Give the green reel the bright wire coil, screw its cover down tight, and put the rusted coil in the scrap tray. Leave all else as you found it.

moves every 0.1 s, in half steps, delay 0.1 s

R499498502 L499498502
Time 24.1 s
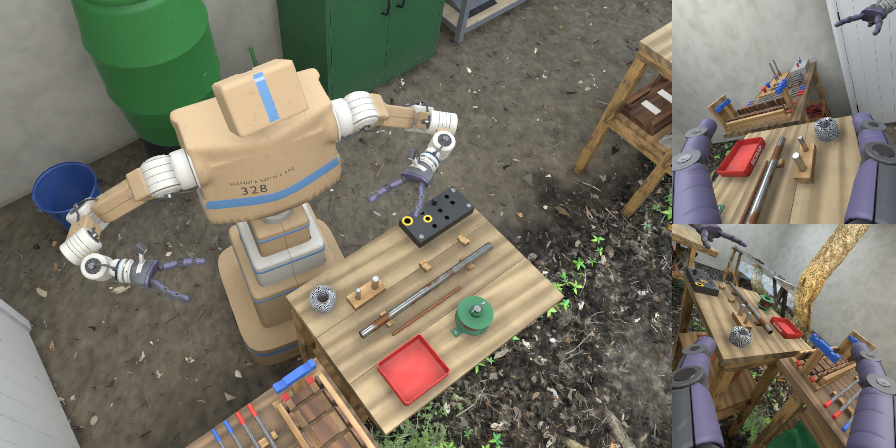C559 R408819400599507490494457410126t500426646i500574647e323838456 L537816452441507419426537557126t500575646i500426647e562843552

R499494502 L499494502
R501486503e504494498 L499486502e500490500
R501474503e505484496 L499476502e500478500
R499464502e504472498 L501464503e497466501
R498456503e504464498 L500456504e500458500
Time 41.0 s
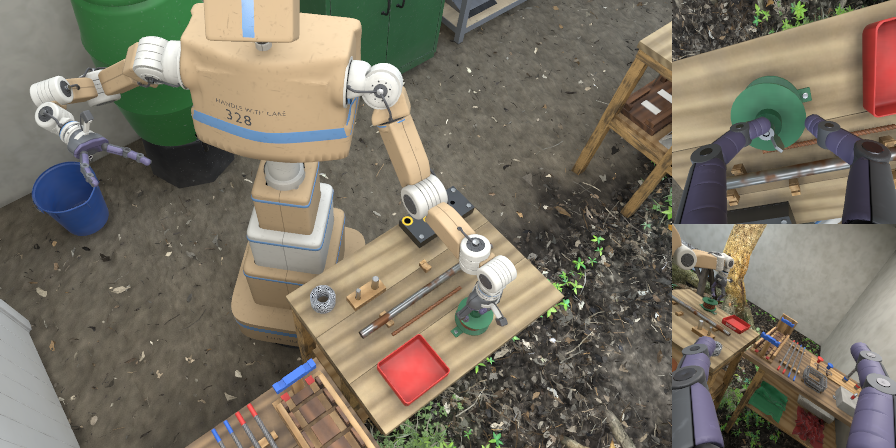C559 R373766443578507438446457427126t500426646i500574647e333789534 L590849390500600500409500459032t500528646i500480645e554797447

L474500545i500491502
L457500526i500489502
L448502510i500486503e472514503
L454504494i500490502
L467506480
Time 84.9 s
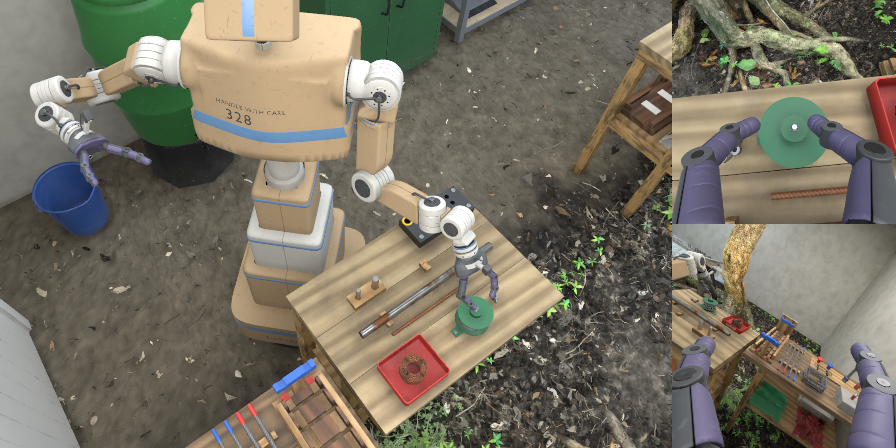C559 R373766444578507438446457427126t500426646i500574647e333789534 L595845398534578447414502448045t500531646i500469646e524815471

L544496540528530505500
L542502538528528505500
L540508534528528505500
L533514528526528507500
L529518523528530507500
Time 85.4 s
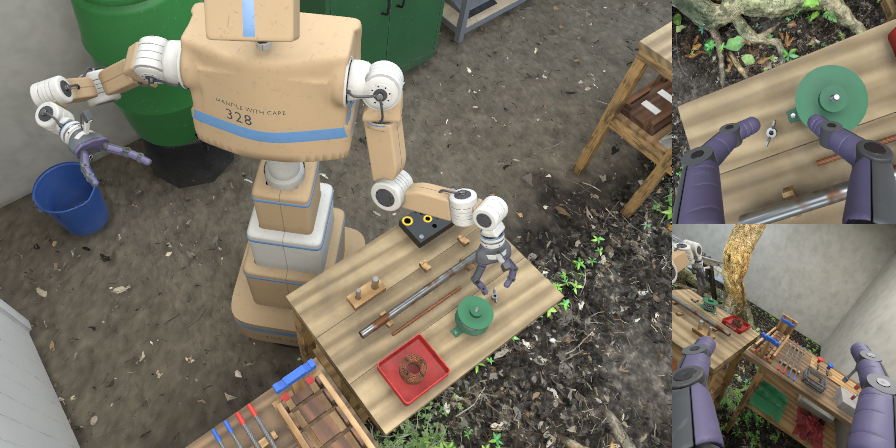C559 R373766444578507438446457427126t500426646i500574647e333789534 L605845407519590460404508472045t500531646i500469646e537812463

L523522517528530505500
L519526515526528505500
L515530511526528505500
L510534508526530505500
L506536504526528505500
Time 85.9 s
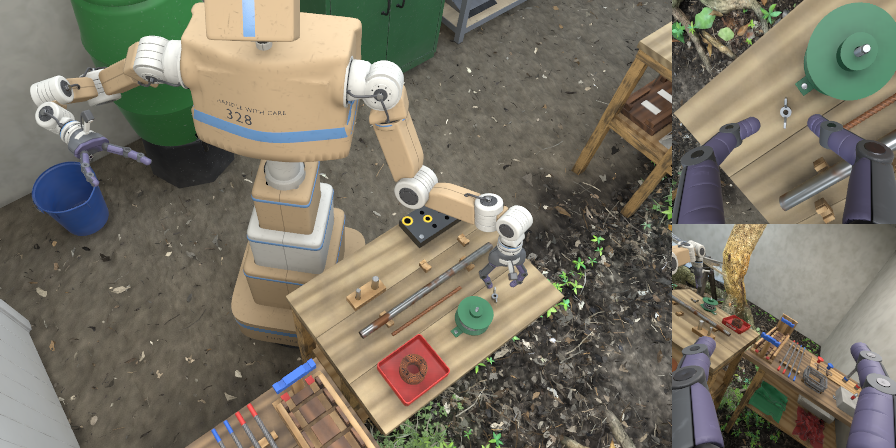C559 R373766444578507438446457427126t500426646i500574647e333789534 L610852412506598480400506500045t500531646i500469646e552807462

L504536502524526505500
L502530502518520503500
L500522502512516503500
L500510502506508502500
hold
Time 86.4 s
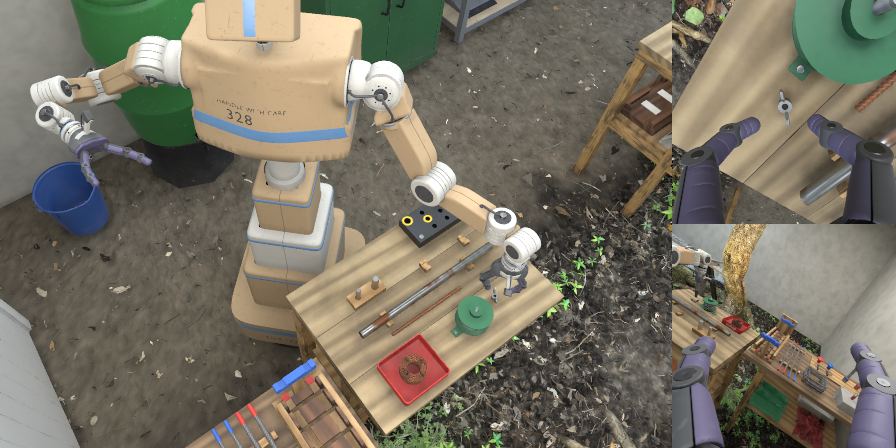C559 R373766443578507438447457427126t500426646i500574647e333789534 L611861413500600499402500521045t500531646i500469646e562801460

hold
L498496502500500500500
hold
L500506502t500497500i500504500
L498522502t500489497i500516496
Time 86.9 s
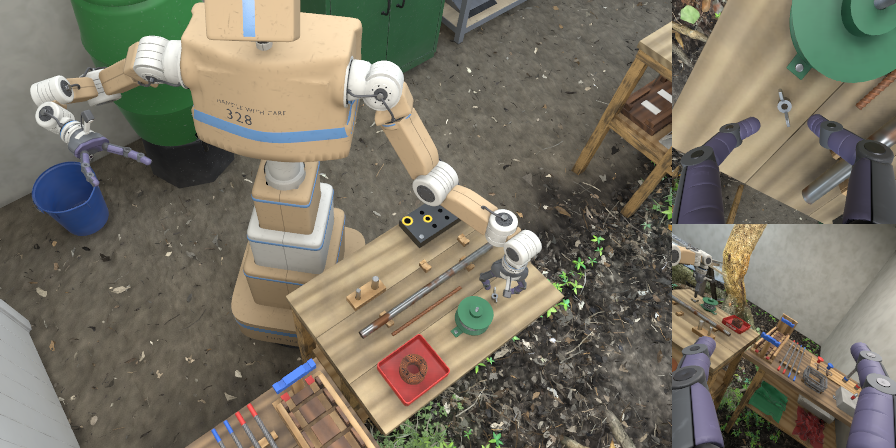C559 R373766443578507438446457427126t500426646i500574647e333789534 L611862413500600500403500523045t500531646i500469646e562801460

L498536502t500495499i500507499
L498540502t500486497i500519495
L500538502t500505502i500493503
L500532502
L500522502i500488503
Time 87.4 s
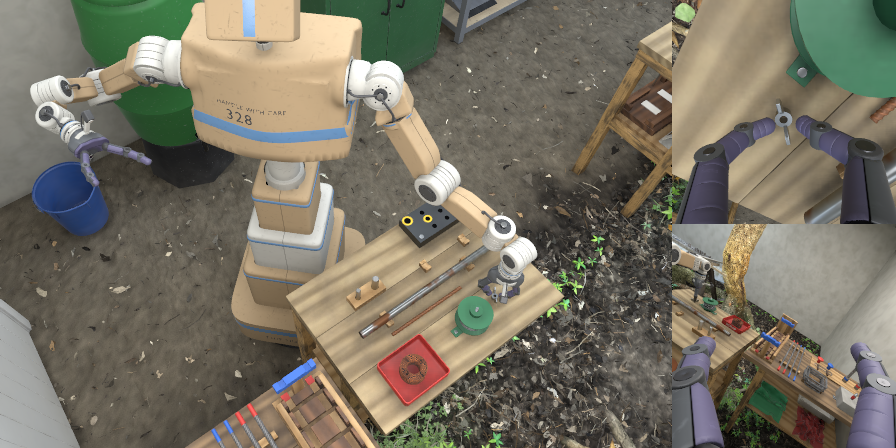C559 R373766443578507438446457427126t500426646i500574647e333789534 L611871413500600500403500523024t500522645i500481645e563800460

hold
hold
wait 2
Lt500495500i500504500
hold
Lt500495500i500504500
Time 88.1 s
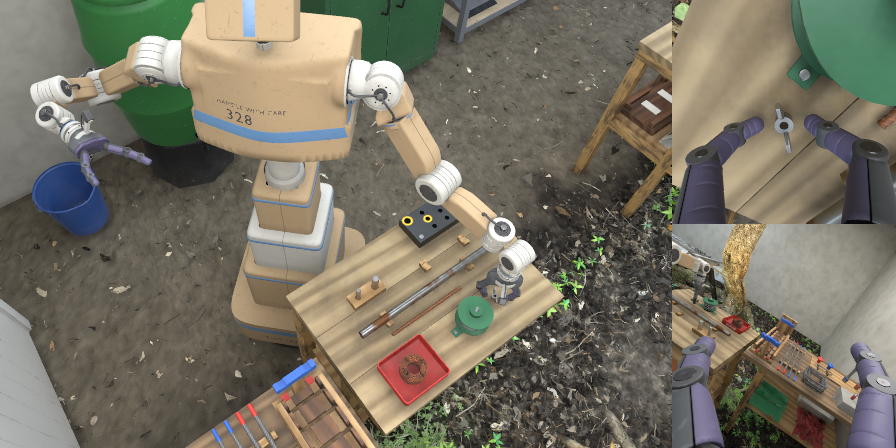C559 R373766443578507438446457427126t500426646i500574647e333789534 L611873413500600500403500523036t500526646i500474646e564799459

Lt500495500i500504500
Lt500495500i500504500
Lt500495500i500504500
Lt500495500i500504500
Lt500495500i500504500
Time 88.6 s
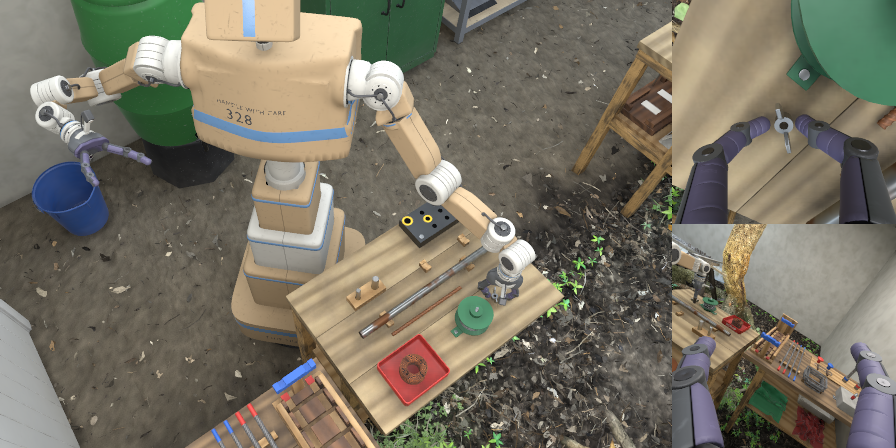C559 R373766443578507438446457427126t500426646i500574647e333789534 L611873413500600500403500523022t500518646i500480646e564799459

Lt500495500i500504500
Lt500495500i500504500
Lt500497500i500504500
Lt500497498i500505498
Lt500493496i500511495
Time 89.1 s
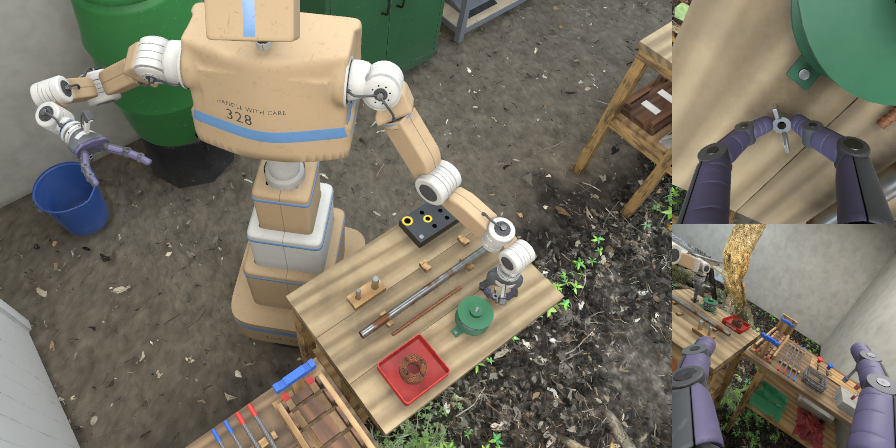C559 R373766443578507438446457427126t500426646i500574647e333789534 L611873413500600500403500523015t500514647i500483647e564799459

Lt500489495i500516493
L500488502498496498500
L500470502496488496500
L498450502494480494500
L498432504492472494500
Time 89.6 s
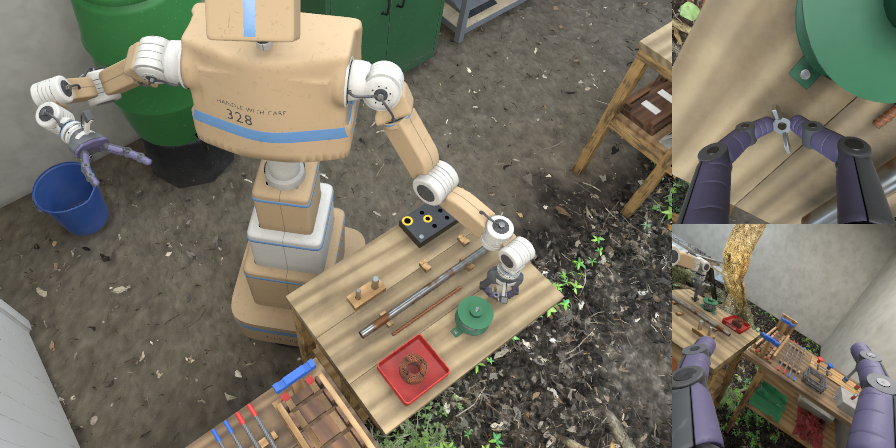C559 R373766443578507438446457427126t500426646i500574647e333789534 L611870413502600498402502517012t500513645i500484646e562801460

L494426504490468494500
L492428500492464494500
L488438495494464496500
L485450489496464498500
L483460487496462500500
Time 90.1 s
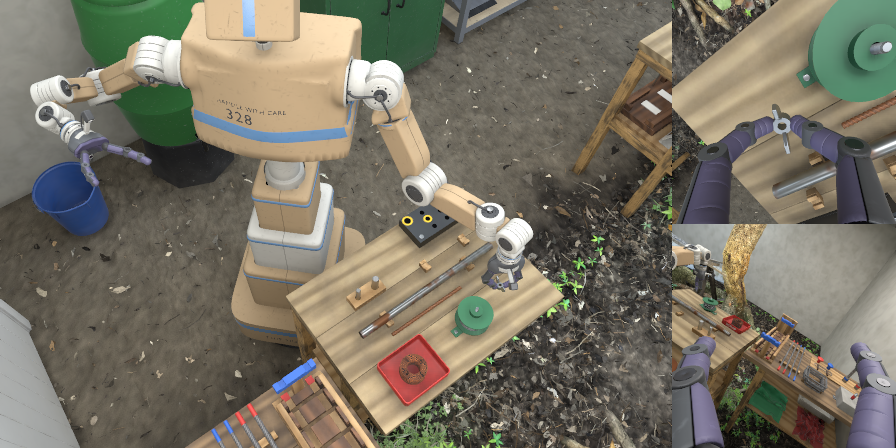C559 R373766444578507438446457427126t500426646i500574647e333789534 L609853412508599492401507488012t500513645i500484646e556806463

L483468483498462500500
L481474481500462502500
L479480479500464504500
L475486477500464506500
L475490475502464508500
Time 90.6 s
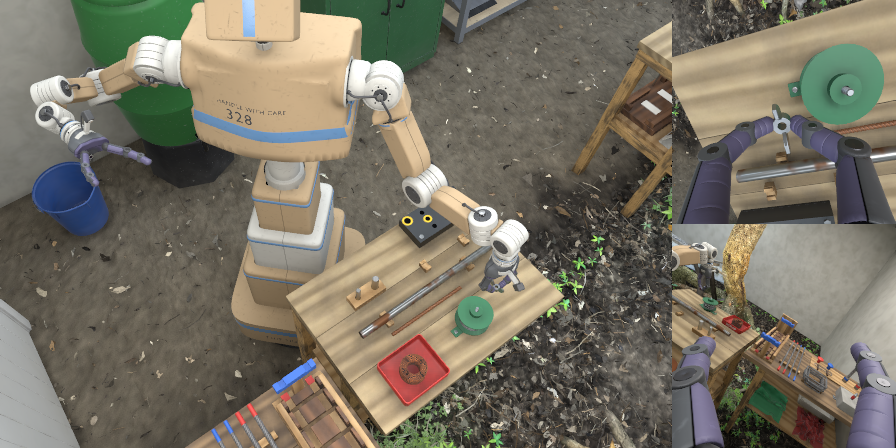C559 R373766443578507438446457427126t500426646i500574647e333789534 L604847407509599494411505456012t500513645i500484646e556805461

L477492475502464508500
L475492475502462506500
L473494475500462506500
L475494475500464506500
L477496475502466506500
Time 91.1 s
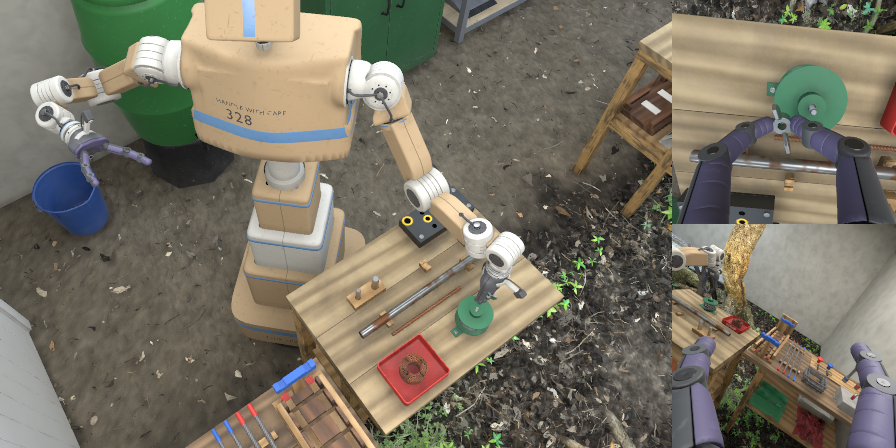C559 R373766443578507438446457427126t500426646i500574647e333789534 L597846400504600498430501429012t500513645i500484646e556802456

L479500477502468506500
L481506481500474506500
L485510489500482504500
L492510494500490502500
hold
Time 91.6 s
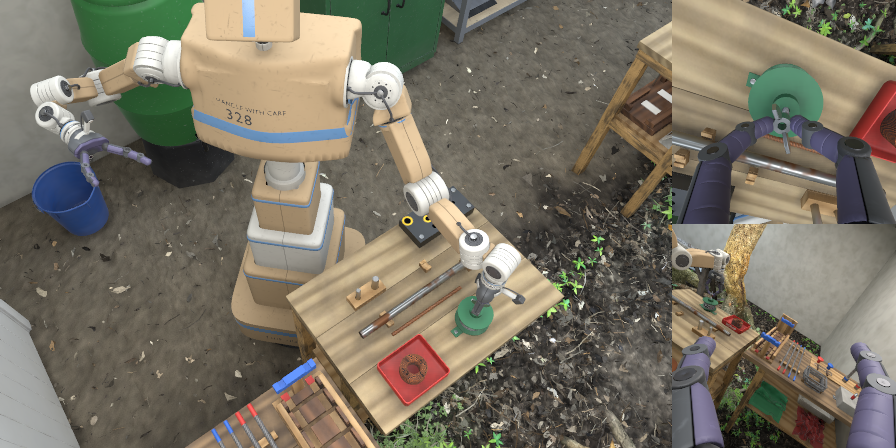C559 R373766443578507438446457427126t500426646i500574647e333789534 L592847395500600500448500415012t500513645i500484646e555799450

hold
hold
L500502502
L500508500
L500512500500498500500
L500510502
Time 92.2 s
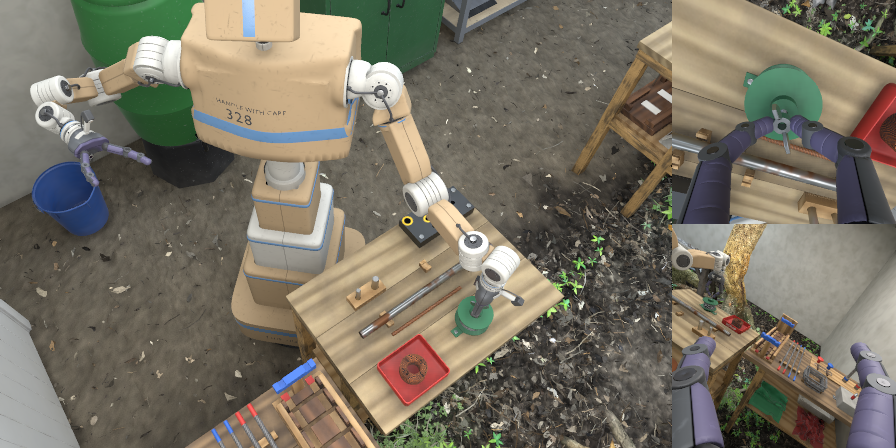C559 R373766443578507438446457427126t500426646i500574647e333789534 L592849394500600500449500414012t500513645i500484646e555798450

L500506502
hold
hold
hold
L500502502
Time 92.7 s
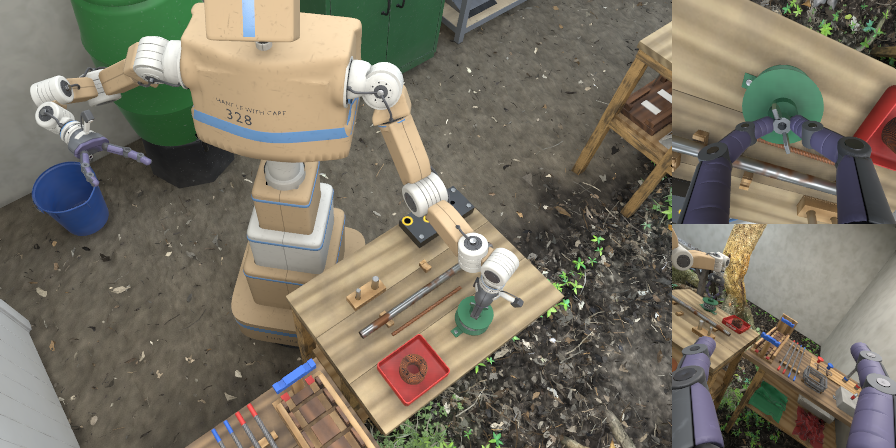C559 R373766443578507438446457427126t500426646i500574647e333789534 L592851394500600500449500414012t500513645i500484646e554798449

L500506502500508500500
L498504502500548500500
L498500502500590500500
L500498504498612500500
L500498504498610500500
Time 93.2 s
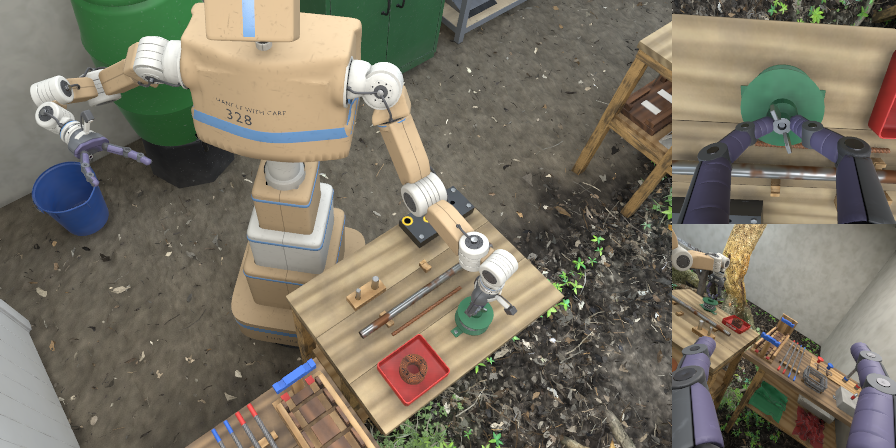C559 R373766444578507438446457427126t500426646i500574647e333789534 L592852394500600500418500442012t500513645i500484646e554799450

L500498502500570500500
L500498502500528500500
hold
hold
L502498502500510500500t500493497i500511496
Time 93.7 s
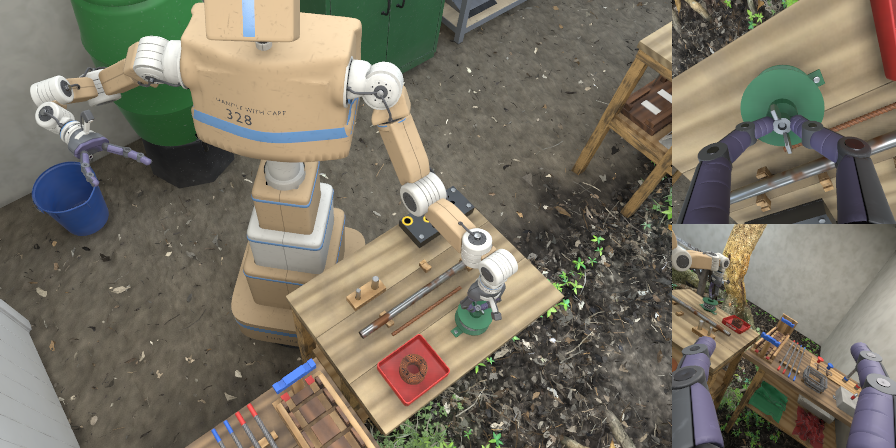C559 R373766443578507438446457427126t500426646i500574647e333789534 L592852395500600500402500480012t500513646i500484646e554800451

L500496502500522500500t500497499i500504499
L496490502500518500500t500501500i500499500
L494484500t500503500i500497500
L494484494500494500500t500505500i500496500
L493486484500488500500t500514500i500488499
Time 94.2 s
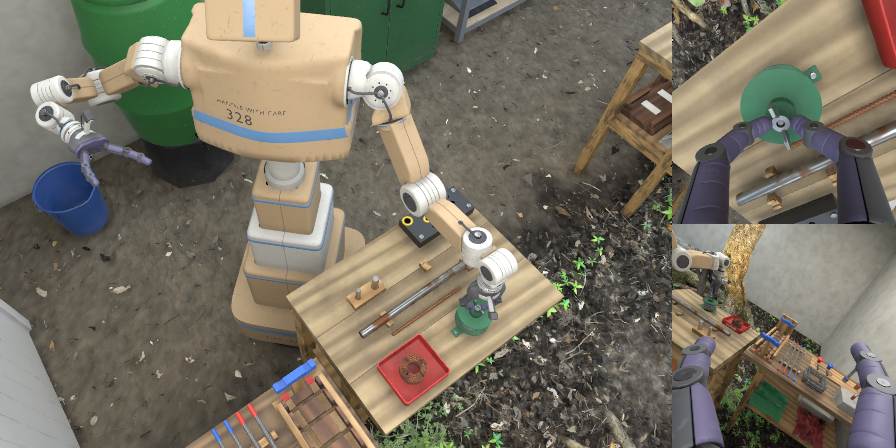C559 R373766443578507438446457427126t500426646i500574647e333789534 L591850394500600500400500490018t500515646i500481646e553800451

L491492476500484500500i500487500
L483496471500484500500i500493500
L469498475498484500500
L457498490498484500500i500502500
L454498510500484500500i500504500
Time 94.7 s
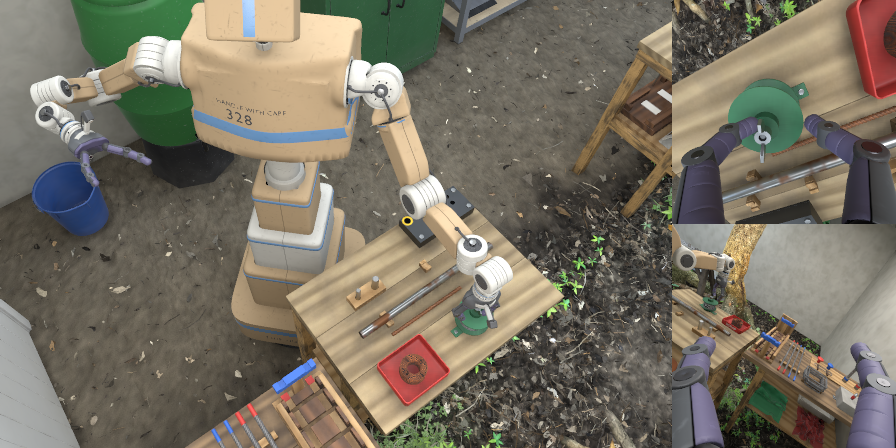C559 R373766443578507438446457427126t500426646i500574647e333789534 L586849388500600500403500477043t500528646i500468647e553797447

L463498530500484502500i500506500
L484498543500484502500
L508500548500484500500i500507499
L530500539502482500500i500506499
L545502522502482502500i500501500
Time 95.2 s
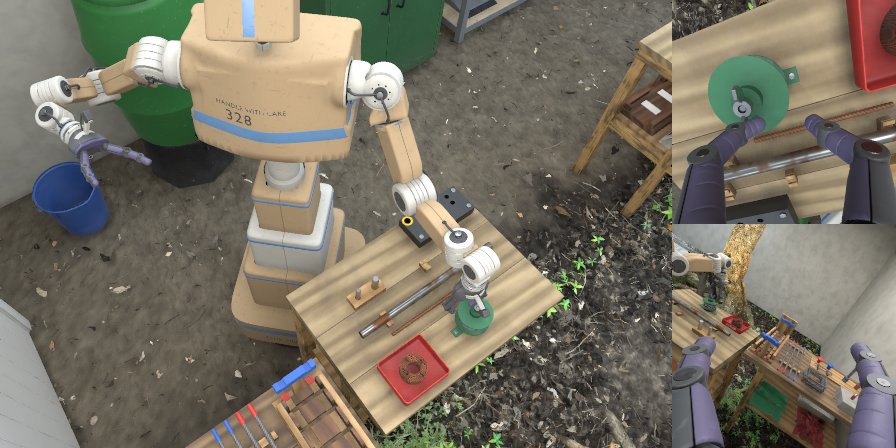C559 R373766443578507438446457427126t500426646i500574647e333789534 L582849396501600499407500464035t500528646i500476646e549804453

L550502496500484502500i500497501
L545502472500484500500i500494502
L526500457500484500500i500492502
L506496450498484500500i500491502
L480496459i500494501
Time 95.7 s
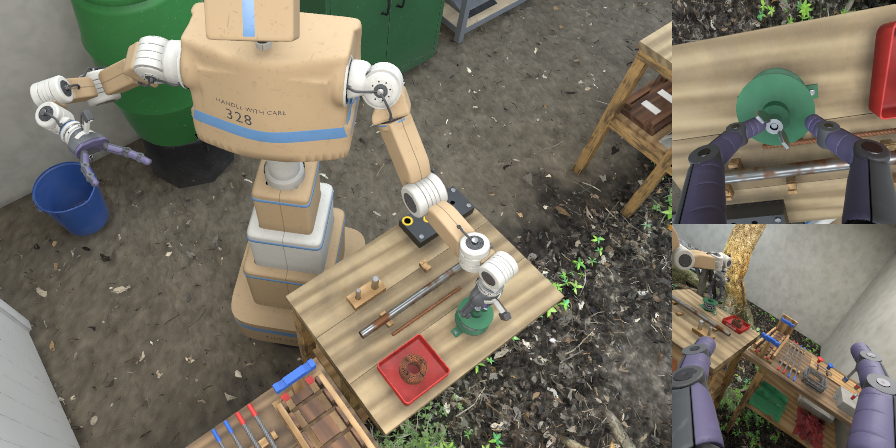C559 R373766444578507438446457427126t500426646i500574647e333789534 L591850391500600500413500450039t500528646i500473647e554798448

L463496476
L454498500500500498500i500502499
L455498522i500505499
L470498539i500507498
L490498551i500507498
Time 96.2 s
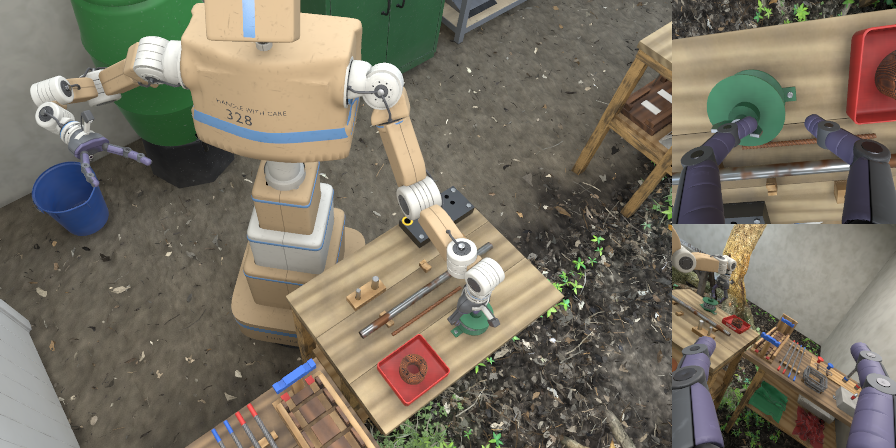C559 R373766443578507438447457427126t500426646i500574647e333789534 L582850388501600500415501448045t500528646i500467647e550798447

L514500549i500506499
L534502538i500503500
L547502514
L548502492i500496501
L535500470i500493502
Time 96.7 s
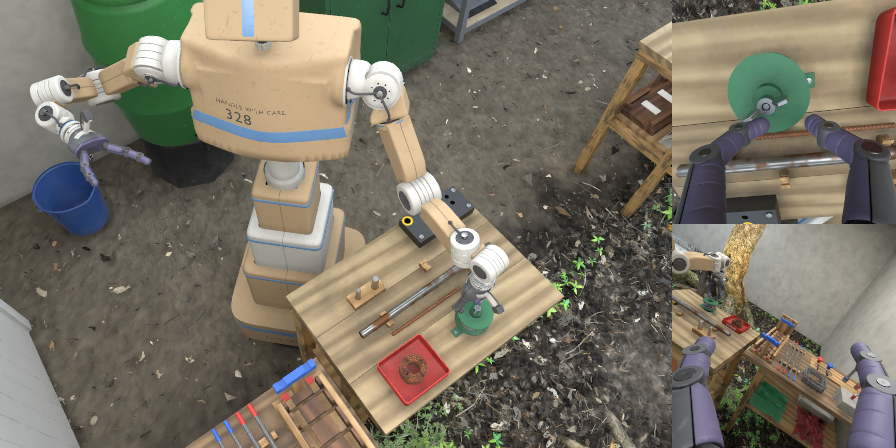C559 R373766444578507438446457427126t500426646i500574647e333789534 L588850396500600500415500448033t500528646i500479645e552802453

L518498457i500493502
L494496454i500493502
L470496465
L455496486
L452498508i500503499
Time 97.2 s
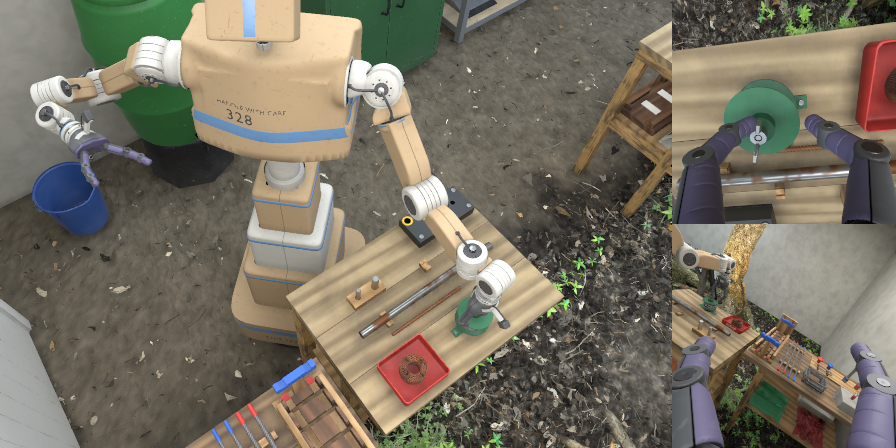C559 R373766443578507438446457427126t500426646i500574647e333789534 L587850386500600500415501447046t500528646i500466648e553795444

L463498532i500506499
L476500547i500507499
L500500550i500508499
L522502545i500506499
L541500528
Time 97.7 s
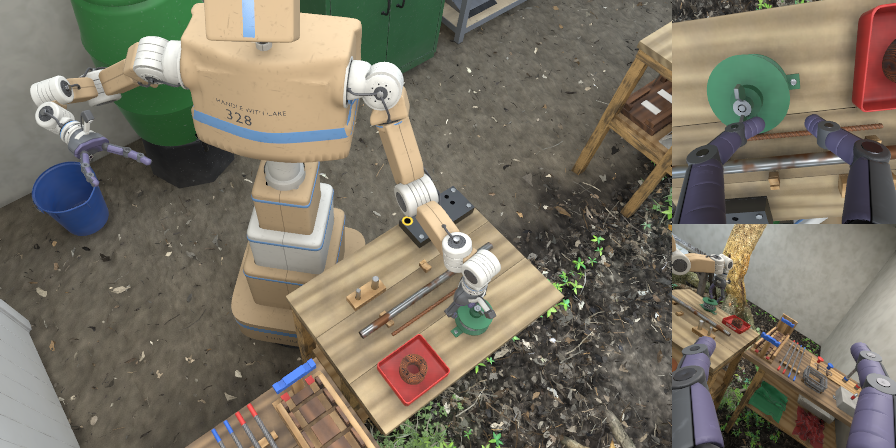C559 R373766444578507438446457427126t500426646i500574647e333789534 L582850394501600500415500448036t500528646i500476646e550802452

L550500506i500497500
L543500480i500495501
L530500463i500493501
L506498456i500493502
L484496459i500495501
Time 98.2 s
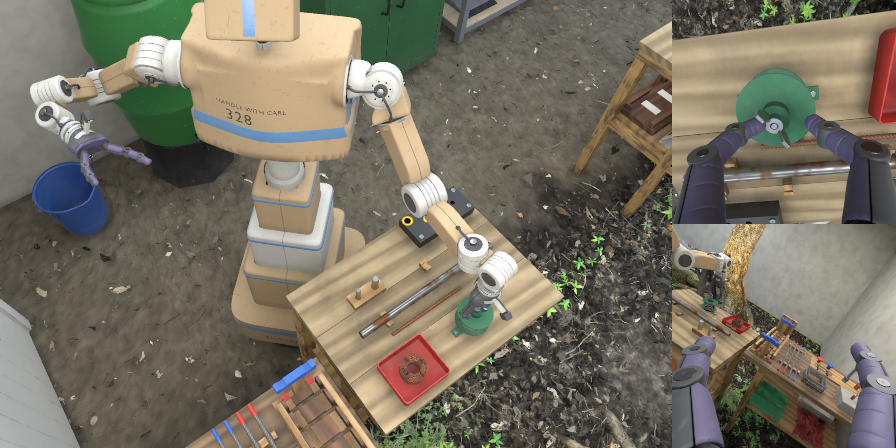C559 R373766444578507438446457427126t500426646i500574647e333789534 L591850391500600501415500447039t500528646i500473646e554798448

L463496474
L454498494
L455500518i500504499
L468498538i500506499
L488498551i500507499
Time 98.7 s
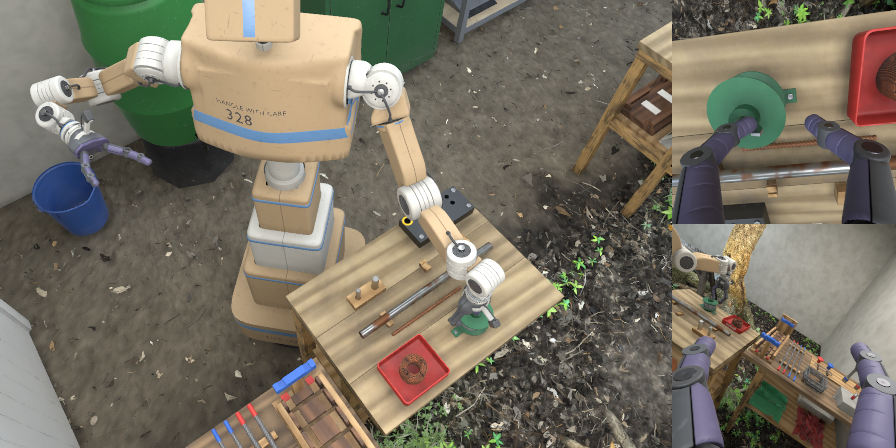C559 R373766443578507438447457427126t500426646i500574647e333789534 L582850388501600500415501448046t500528646i500466647e551798446

L508500552i500507499
L530502539i500504500
L545502520
L546500500i500496501
L537500486i500494502
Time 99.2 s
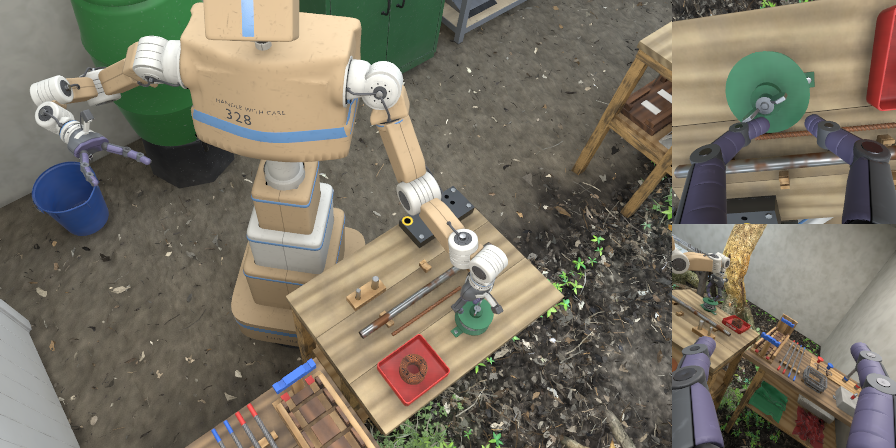C559 R373766444578507438446457427126t500426646i500574647e333789534 L587850396500600500415500448033t500528646i500478645e552802453

L523498481i500493502
L513498485
L508506500i500495500
L505514516i500497500
L503512518i500499500
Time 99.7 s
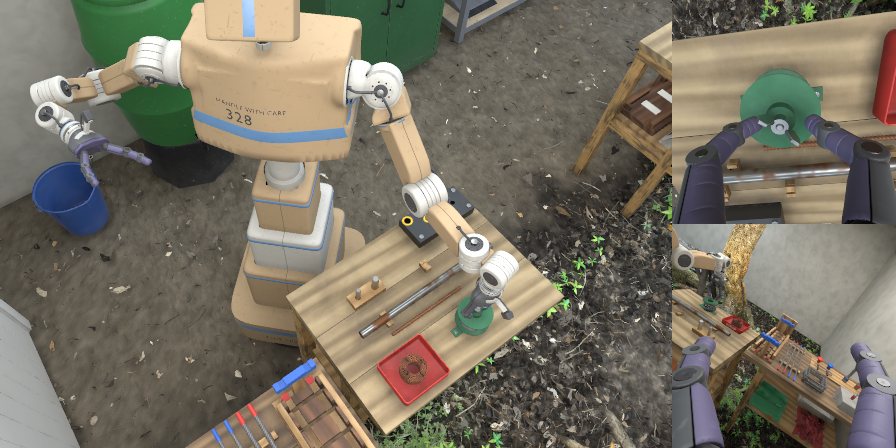C559 R373766443578507438446457427126t500426646i500574647e333789534 L592852393500600500415500447041t500528646i500471647e554798449

Li500501500
hold
Li500502499
Lt500496500i500506499
hold
Lt500496500i500505500
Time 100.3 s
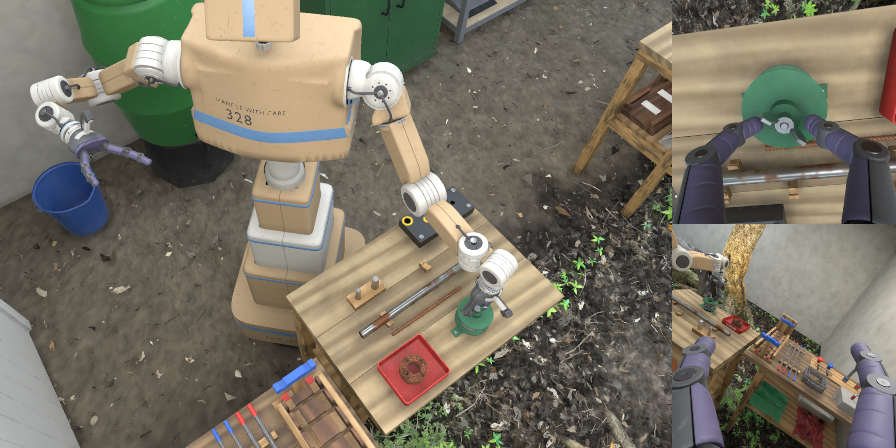C559 R373766443578507438446457427126t500426646i500574647e333789534 L592853395500600500415500448037t500526646i500473646e554799450

Lt500496500i500504500
Lt500496500i500504500
Lt500496500i500504500
Lt500496500i500504500
Lt500496500i500504500
